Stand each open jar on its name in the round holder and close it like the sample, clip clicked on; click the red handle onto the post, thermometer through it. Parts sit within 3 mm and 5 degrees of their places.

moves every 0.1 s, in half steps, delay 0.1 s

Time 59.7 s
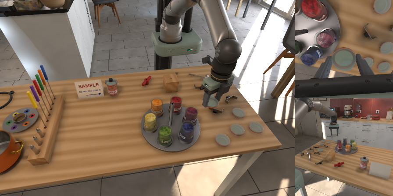C544 R562632374500600499589500546057e555552462

R415466491500520500500
R403482490500518500500
R396492490500518500500
R394498489500518500500
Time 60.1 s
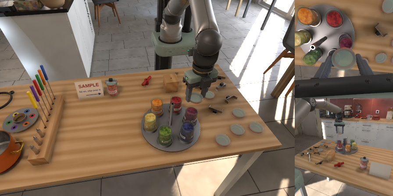C544 R542626372500600500595500532057e547551462

R392500489500518500500
R390502490500518500500
R392502489501520502500
R400508489499520503500
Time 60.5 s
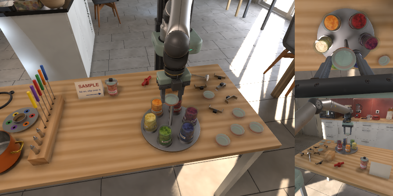C544 R518626370500600500598500518057e535555459

R422526491498518501500
R442542495500516500500
R465554496500514500500
R482558497500514500500
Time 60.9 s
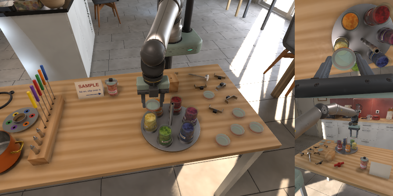C544 R502633368500600500600500504057e526563455

R492544500500510500500
R496530501500506500500
R501516502
hold
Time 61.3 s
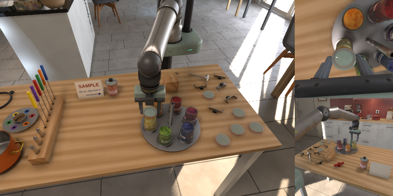C544 R501642368500600500600500498057e525566454

R502500499
hold
R500500500
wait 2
R500504500
R500508500
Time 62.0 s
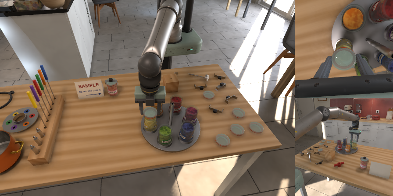C544 R501642368500600500600500498057e525567454

R500518500
R500524500
R500518500
hold
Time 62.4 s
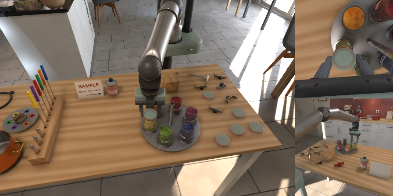C544 R501646368500600500600500498057e525568453

hold
hold
R500502500500500500518
hold
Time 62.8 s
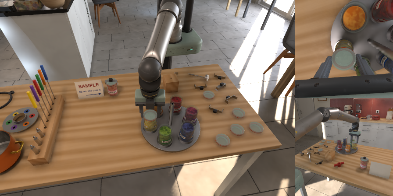C544 R501646368500600500600500498058e525568453

hold
hold
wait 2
R500484500
R500464500
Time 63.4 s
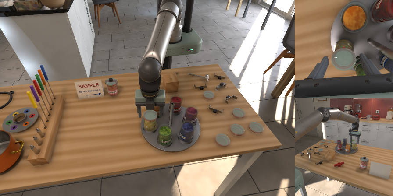C544 R501646368500600500600500498075e525568453

R501442502
R505430503
R521432514
R540444527e535440527
